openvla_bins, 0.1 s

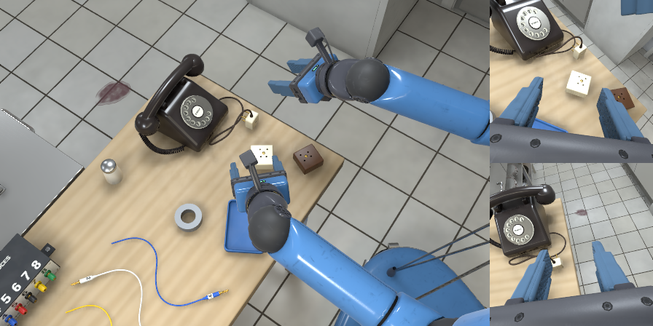R 83 -179 1134, -59 -15 79, 63 -70 33, 54. L 20 9 1083, -10 -44 89, 99 -17 3, 72. Camera 1104, -3 -44 -90

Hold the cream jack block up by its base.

124 131 137 134 119 130 146 131 126 141 134 129 137 195
